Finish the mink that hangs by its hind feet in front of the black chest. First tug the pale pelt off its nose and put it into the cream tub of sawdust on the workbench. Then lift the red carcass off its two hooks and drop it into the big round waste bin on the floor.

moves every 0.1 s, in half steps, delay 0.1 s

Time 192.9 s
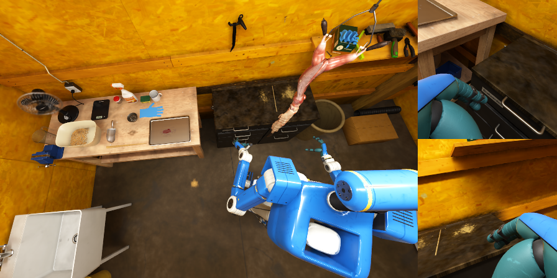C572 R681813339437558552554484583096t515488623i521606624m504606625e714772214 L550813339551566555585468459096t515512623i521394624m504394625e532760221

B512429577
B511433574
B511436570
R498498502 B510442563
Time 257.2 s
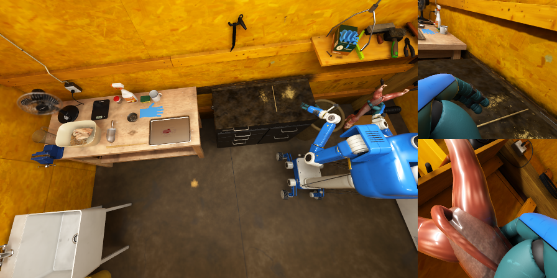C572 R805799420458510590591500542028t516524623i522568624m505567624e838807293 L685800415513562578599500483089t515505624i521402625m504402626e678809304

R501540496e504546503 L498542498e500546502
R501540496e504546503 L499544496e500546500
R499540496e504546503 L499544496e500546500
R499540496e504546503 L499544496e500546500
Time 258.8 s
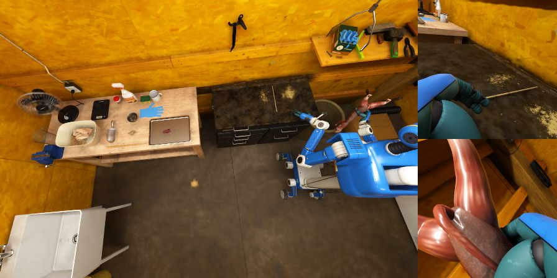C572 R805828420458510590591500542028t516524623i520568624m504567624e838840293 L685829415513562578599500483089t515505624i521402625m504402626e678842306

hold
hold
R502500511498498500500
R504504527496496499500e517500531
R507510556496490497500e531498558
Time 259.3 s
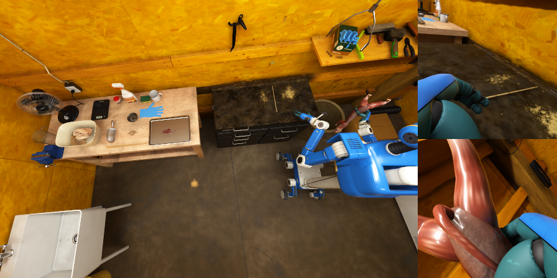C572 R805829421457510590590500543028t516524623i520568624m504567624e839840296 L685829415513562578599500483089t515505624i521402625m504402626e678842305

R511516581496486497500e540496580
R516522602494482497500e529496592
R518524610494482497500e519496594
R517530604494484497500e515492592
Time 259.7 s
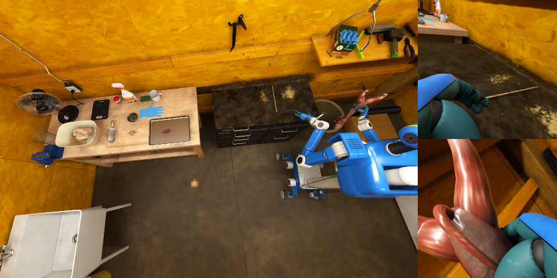C572 R807833437449512585586500552028t516524623i520568624m504567624e843839311 L685829415513562578599500483089t515505624i521402625m504402626e678842305

R513540591494486497500
R509556568494490497500
R505572545496494497500t504531490e446516530
R500586524496498497500e410528507
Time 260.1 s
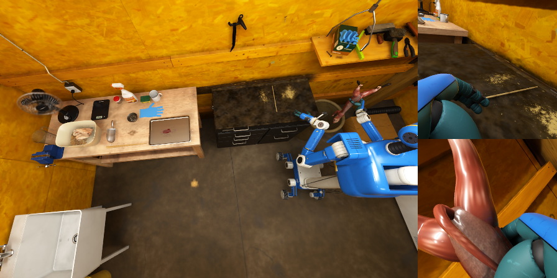C572 R809841453442514580581500559028t516524623i520568624m504567624e843839322 L685829415513562578599500483089t515505624i521402625m504402626e678842305

R496592513496500497500e394528503
R494596511494500497500e389518512
R494596511e384510526
R494590509496500497500e391498537
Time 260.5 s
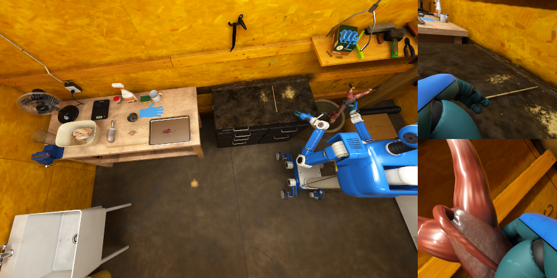C572 R809860458441516579580500560028t516524623i520568624m504567624e823844323 L685829415513562578599500483089t515505624i521402625m504402626e678842305

R495582507494500497500e414492541
R493564505e443492539
R492548501e473494530
R498514502e500498514
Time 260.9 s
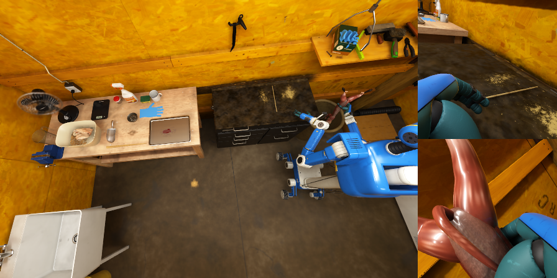C572 R808876460441517579580501560028t515524623i520568624m504567624e805843330 L685830415513562578599500483089t515505624i521402625m504402626e678842305

Re507500505
Re510502502
Re508502499
Re508502499
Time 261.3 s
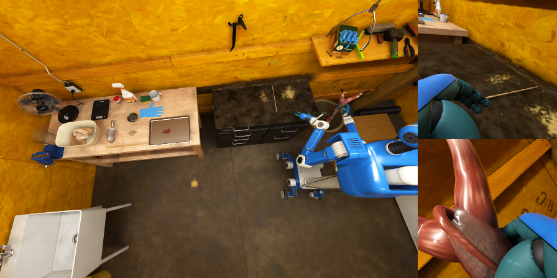C572 R808879460441517579580501560028t516524623i520568624m504567624e804842332 L685829415513562578599500483089t515505624i521402625m504402626e678842305

Re506502501
R500494498498500498500e506502501
Re506502501
Re508500501
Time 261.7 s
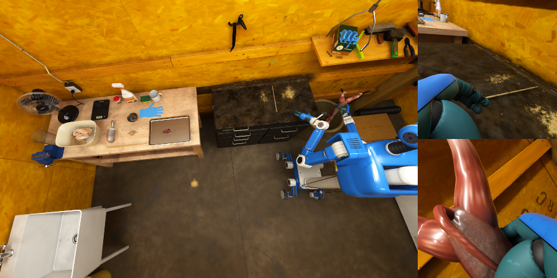C572 R808879460441517579580501560028t516524623i520568624m504567624e804842332 L685830415513562578599500483089t515505624i521402625m504402626e678842305

Re506500501
Re506502501
R501494496498500498500e506502501
R500496498500500498500t502516496i500488497m500494497e508502499
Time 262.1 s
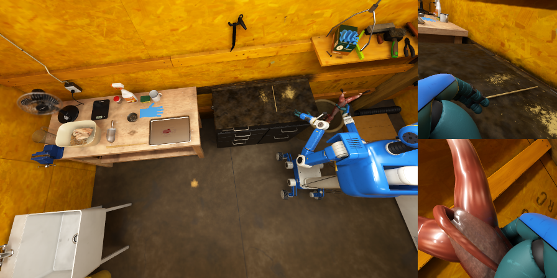C572 R808879460441517579580500560028t516524623i520568624m504567624e804842332 L685830415513562578599500483089t515505624i521402625m504402626e678842305

Rt501500500i500499500m500499500e506502501
R498496498500500500500t500498500i500502500m500502500
Rt500496500i500503500m500504500
Rt500490501i500510501m500512500
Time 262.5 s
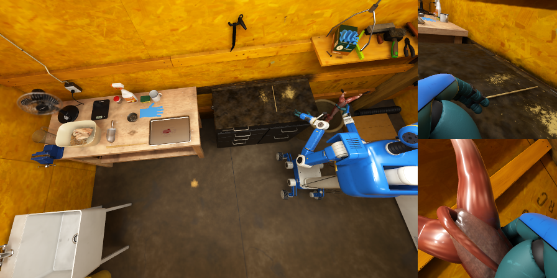C572 R808879460441516579580500560037t515520623i520573624m504571625e804843332 L685830415513562578599500483089t515505624i521402625m504402626e678842305

Rt501477501i501523501m500526500
Rt502469500i502537497m501537499 L501496496
Rt503469495i503530494m500525500
Rt502482495i503517494m500510500
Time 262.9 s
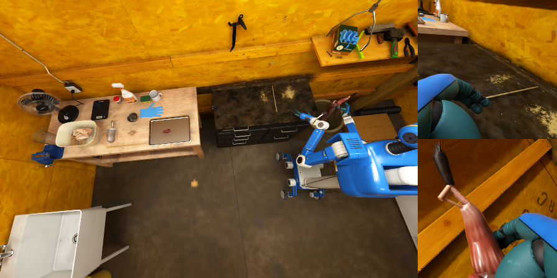C572 R808878460441516579580500560096t516486623i521610622m504606625e804843332 L685829415513562578599500483089t515505624i521402625m504402626e678842305

R503502496t500499499i501499500
Rt499506503i499492504m500499500
Rt499507503
Ri499495502
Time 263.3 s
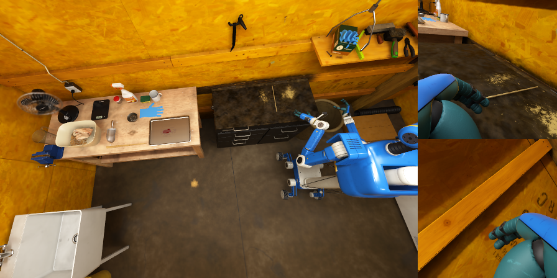C572 R808879460441517579580500560096t516485622i521609623m504606625e805843332 L685829415513562578599500483089t515505624i521402625m504402626e678842305

hold
R503496494
R508492491
R515484480e529508472
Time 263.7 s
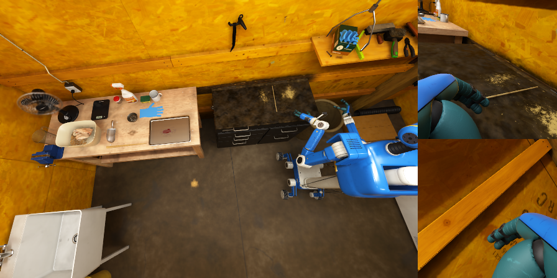C572 R808879460441517579580500560096t516488623i521606624m504606625e805843332 L685829415513562578599500483089t515505624i521402625m504402626e678842305

R524478467e546510455
R530468456498502498500
R530456452494504497500
R527440450487510494500
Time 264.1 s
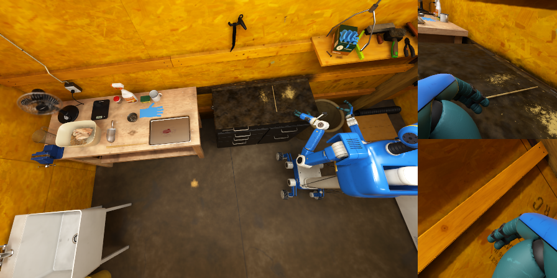C572 R814873453443519580581500558096t516488623i521606624m504606625e816845321 L685829415513562578599500483089t515505624i521402625m504402626e678842305

R521428449482514489500
R512422449476516486500
R508420449474518486500
R508418449470518485500e565482486
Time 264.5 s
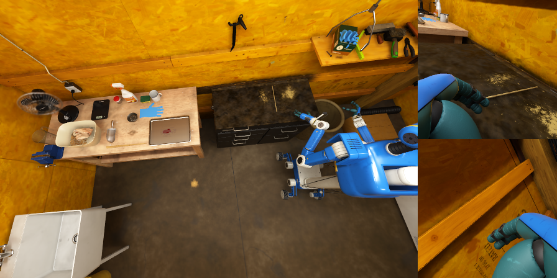C572 R817862444452533581586501551096t516488623i521606624m504606625e832843312 L685829415513562578599500483089t515505624i521402625m504402626e678842305

R508418451470520485500e541486499
R508418453472518485500e525492510
R509422457474518486500e507498517
R508436465478514488500e498500522
